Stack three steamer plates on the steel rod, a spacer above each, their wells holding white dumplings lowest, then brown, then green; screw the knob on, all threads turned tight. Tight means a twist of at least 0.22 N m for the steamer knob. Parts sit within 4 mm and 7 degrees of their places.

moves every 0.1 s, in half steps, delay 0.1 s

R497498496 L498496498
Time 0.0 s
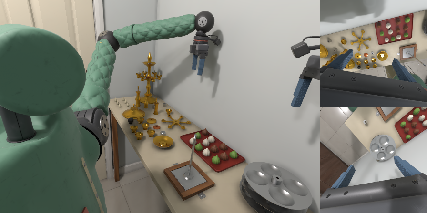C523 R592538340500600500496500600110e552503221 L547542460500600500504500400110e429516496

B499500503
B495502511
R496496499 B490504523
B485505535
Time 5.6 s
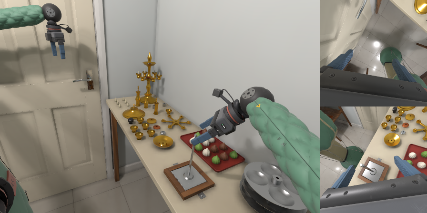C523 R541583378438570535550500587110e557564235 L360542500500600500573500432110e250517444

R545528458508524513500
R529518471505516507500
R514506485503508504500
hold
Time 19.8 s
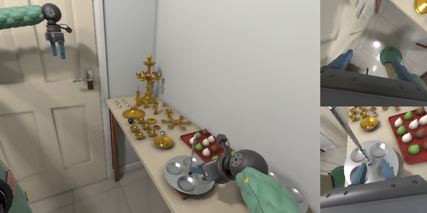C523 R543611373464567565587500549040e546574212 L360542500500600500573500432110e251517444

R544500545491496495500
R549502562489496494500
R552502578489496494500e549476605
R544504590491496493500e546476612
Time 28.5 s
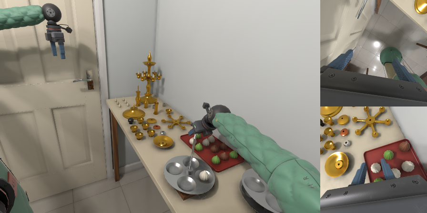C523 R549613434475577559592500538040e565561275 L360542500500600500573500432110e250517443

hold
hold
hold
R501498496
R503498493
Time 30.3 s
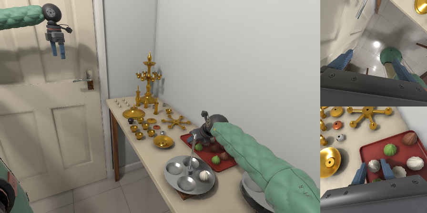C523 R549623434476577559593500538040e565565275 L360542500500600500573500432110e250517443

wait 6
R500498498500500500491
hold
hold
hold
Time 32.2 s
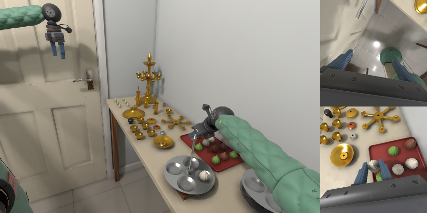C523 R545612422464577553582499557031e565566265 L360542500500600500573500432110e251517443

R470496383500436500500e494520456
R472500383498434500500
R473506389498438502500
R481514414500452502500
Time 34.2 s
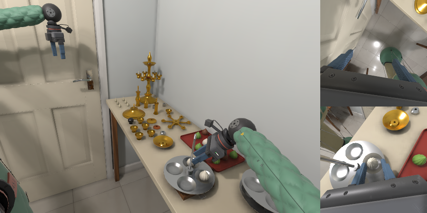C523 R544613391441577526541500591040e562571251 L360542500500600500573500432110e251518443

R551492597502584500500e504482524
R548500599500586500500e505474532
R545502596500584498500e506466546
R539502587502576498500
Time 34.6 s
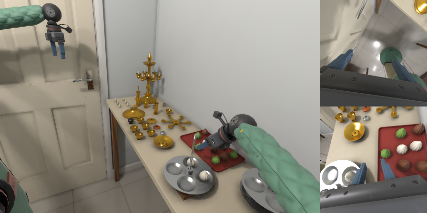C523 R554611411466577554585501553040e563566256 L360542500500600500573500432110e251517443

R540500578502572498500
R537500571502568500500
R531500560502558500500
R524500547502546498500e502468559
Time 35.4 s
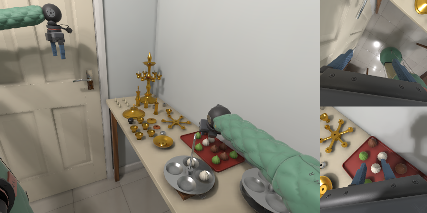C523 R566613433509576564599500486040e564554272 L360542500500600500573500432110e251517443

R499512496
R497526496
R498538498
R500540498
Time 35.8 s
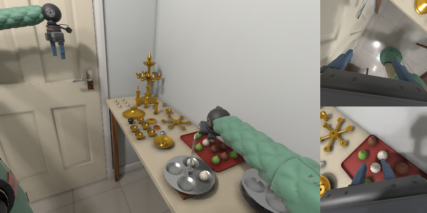C523 R565616433509576564599500487040e564556272 L360542500500600500573500432110e251517443

R499532496
R499520496
R499510496
hold
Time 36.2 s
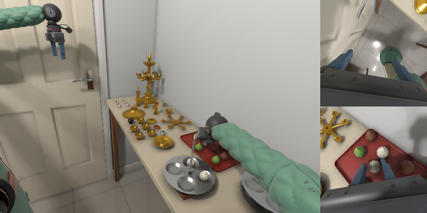C523 R565623432509576564599500487040e564559272 L360542500500600500573500432110e251518443

hold
hold
R500496498500500500490
hold
hold
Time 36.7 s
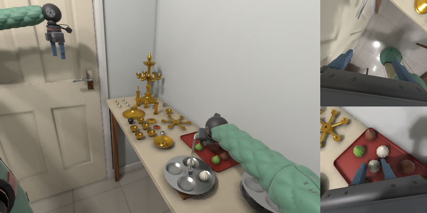C523 R565623432509576564599500487034e564559272 L360542500500600500573500432110e251517443

hold
hold
hold
R500480498e499490508
R499460496e498484502
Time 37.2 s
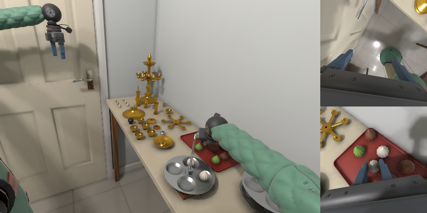C523 R565622432509576564599500487031e564558272 L360542500500600500573500432110e251517443

R499444482500496500500e496484490
R498442464500490500500
R495448438500482500500
R493460416500476500500
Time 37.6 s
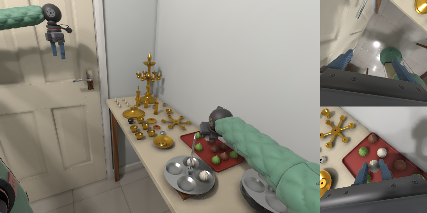C523 R565611425504577564600499494031e563556264 L360542500500600500573500432110e251517443

R495470401500472502500
R492476396500468502500
R489480392500466500500e480526410
R485480393500468500500e477524413
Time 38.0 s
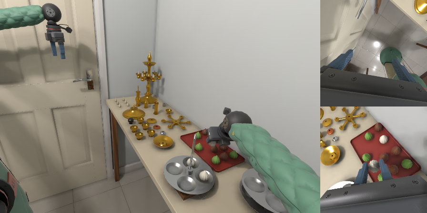C523 R563606404490576564599499516031e559562243 L360542500500600500573500432110e251517443

R480482394500468500500e474524419
R469488392498464500500
R458494398498464502500
R446500402500464502500
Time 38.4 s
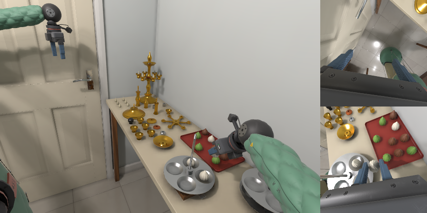C523 R557603382475577559592500540031e553568224 L360542500500600500573500432110e251518443

R430512413500466500500
R420520427498468500500
R415524444498472500500e482508467
R422524461498478500500
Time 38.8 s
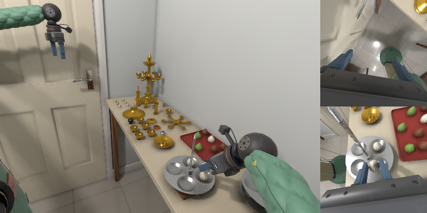C523 R541607366462577552580499560031e547572212 L360541499500600500573500432110e251517443

R437520476500484500500
R457520487500490502500
R472528493500492502500
R479538494
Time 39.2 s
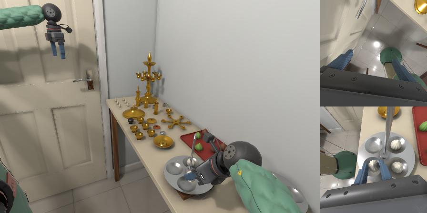C523 R531612363457576548575500567031e545574210 L360542500500600500573500432110e251517444

R487534496498498500500
R495522497
R500510498
R500502498
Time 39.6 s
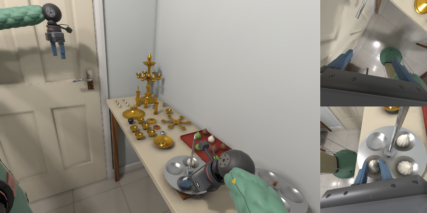C523 R529618362457577547574500567031e545575210 L360542500500600500573500432110e251517444

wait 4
R498498500
hold
hold
hold
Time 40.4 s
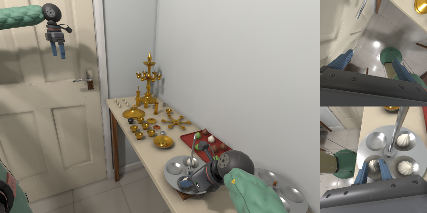C523 R529618362457577547574500567031e546575210 L360542500500600500573500432110e251517444

R500496498502500500509
hold
hold
hold
R503490493
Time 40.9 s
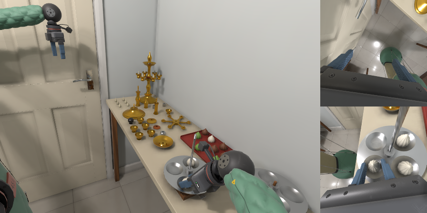C523 R529618362457576548574500567040e545575210 L360542500500600500573500432110e251517444

R510476486
R525462490500506500500
R541454505500514500500
R551456524500522500500
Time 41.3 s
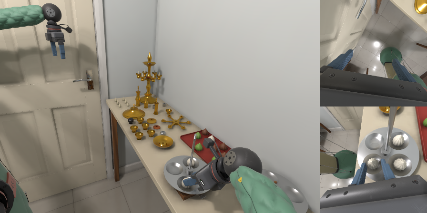C523 R535611362459576550577500564040e545575209 L360542499500600500573500432110e251517443

R550466540500528500500
R542478545500526500500
R534484541500522500500
R537486546500526498500e521480537
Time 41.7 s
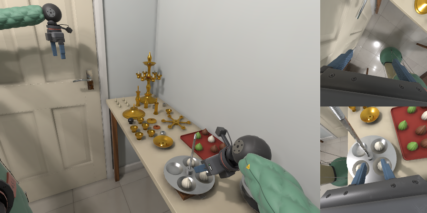C523 R544606370468577556587501548040e548572214 L360542500500600500573500432110e251517443

R546484565500536498500e527474550
R557482583502544500500e532468568
R559488593502548500500e534466581
R558492600500550498500
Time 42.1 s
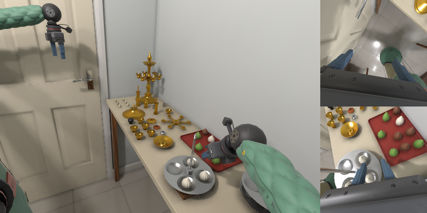C523 R556604387487577563598500520040e554566227 L360542500500600500573500432110e251517444

R552498601500550498500
R546502604502552500500
R542508600502552500500e528462615
R538514599500548498500e524460624
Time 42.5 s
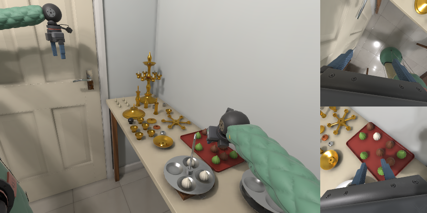C523 R567605409510577563599501483040e560558248 L360542500500600500573500432110e251517443

R532518602500548498500
R528524601502548498500
R525526597502546498500
R520522580500538500500e504490619
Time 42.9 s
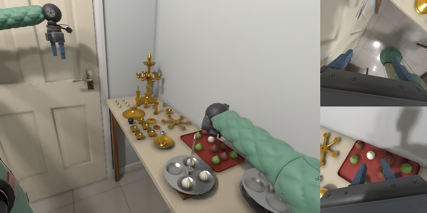C523 R573610431532577556587500451040e564554275 L360542500500600500573500432110e251517443

R512516559500528500500e500492593
R507508531502518498500
R504504510
hold
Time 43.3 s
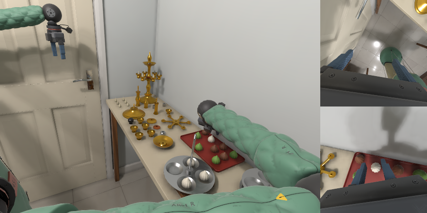C523 R575613440540576551579500439040e564552287 L360542500500600500573500432110e251517443

R500498498500500500500
R500498498
R500504498
R500518498
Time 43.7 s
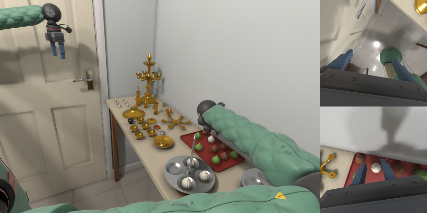C523 R575613440540576551579500439040e564552287 L360542500500600500573500432110e250517443

R500530498
R501538496
R501536496e502516514
R499528496
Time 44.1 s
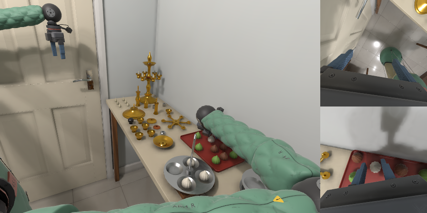C523 R575621440539576551579500439040e564556288 L360542500500600500573500432110e251517443

R498514498
hold
hold
hold
hold
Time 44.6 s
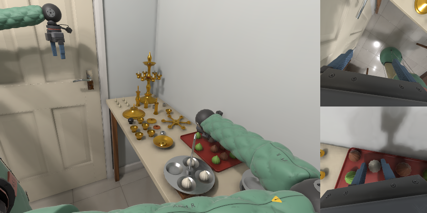C523 R575623440540576551579500439040e564557288 L360542500500600500573500432110e251517443

hold
R500498498500500500491
hold
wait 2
R501496496
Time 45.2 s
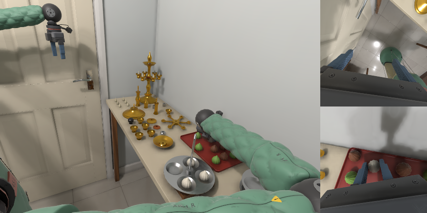C523 R575623440540577551579500439032e564557288 L360542500500600500573500432110e251517443

hold
hold
hold
R500478498
R500458498
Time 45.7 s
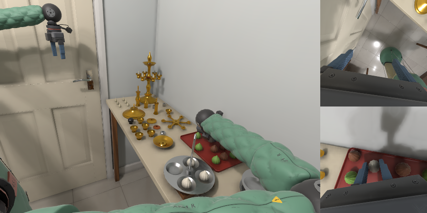C523 R575623440539577551579500439031e564556288 L360542500500600500573500432110e251517443

R497438494500502500500e495476505
R491430485500508500500e493468505
R477428472500520500500
R466442457500532500500
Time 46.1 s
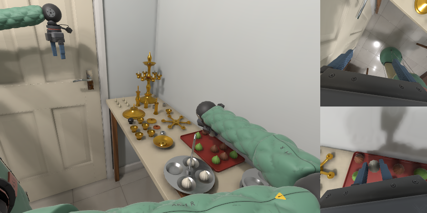C523 R574610439542576549576500435031e563549286 L360542500500600500573500432110e250517443

R468462457500532500500
R473478462500528500500
R470486458500530500500e495482509
R459486448500534500500e494478511
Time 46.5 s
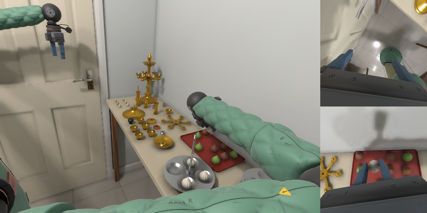C523 R567603430552576539560500420031e562545285 L360542500500600500573500432110e251517443

R446486432500540500500e494480511
R433490420500544500500e495482507
R428496413498542502500e495486507
R430502413498538502500e497490505
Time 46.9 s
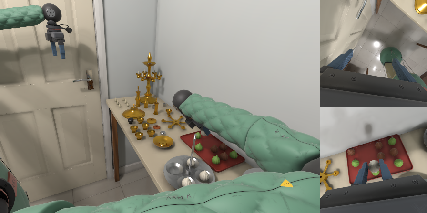C523 R554601416561576522534500406031e561541284 L360542500500600500573500432110e251517443

R430510415500532500500e498496502
R430516415498526500500e500500498
R428522413498522500500e501504496
R431524419498516500500e503506493
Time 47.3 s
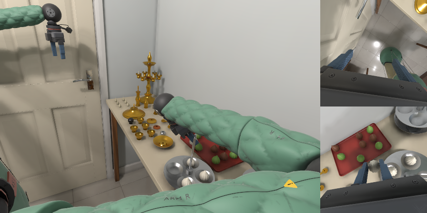C523 R539603398564576508512500401031e560540282 L360542500500600500573500432110e251517443

R436526426500510502500e503510491
R447524438500506502500e501510496
R462520454498504500500
R472518466
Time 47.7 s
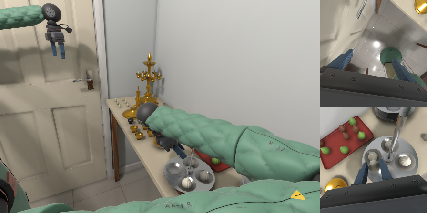C523 R527608384565576504505501400031e561541279 L360542500500600500573500432110e251517443

R479528475500502502500
R484540478500502502500
R491538485
R497524494
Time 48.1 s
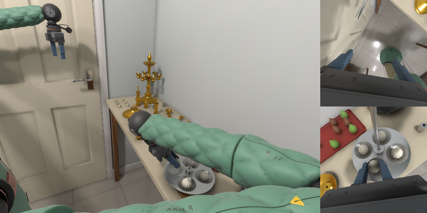C523 R523615379564577503504500400031e562545280 L360542500500600500573500432110e251517443

hold
R500502498
hold
hold
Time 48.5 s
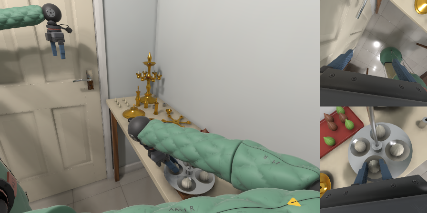C523 R523618379564577503504500400031e562546280 L360542500500600500573500432110e251517443

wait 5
R501498496500500500508
hold
hold
hold
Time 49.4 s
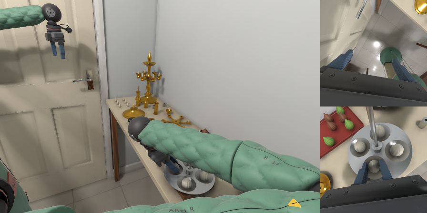C523 R523618379564577503504500400039e562547280 L360542500500600500573500432110e251517443

R498486498e497488507
R496468499
R493442497
R493416495e488462490
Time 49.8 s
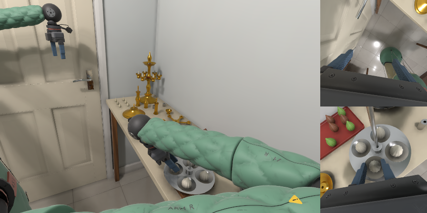C523 R522614379564577503504500400039e561543279 L360542500500600500573500432110e251517443

R493396495500498500500e483452485
R493388495500496500500e482452481
R497386492500490500500e482458469
R500388488502482498500e484466452
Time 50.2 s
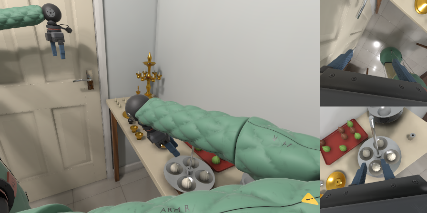C523 R521592378564577504507500400039e558532273 L360542500500600500573500432110e251517443

R510396478502468498500e485488423
R521400468501450496500e486514385
R530420460501438496500e483538357
R533452458503430495500e479566345
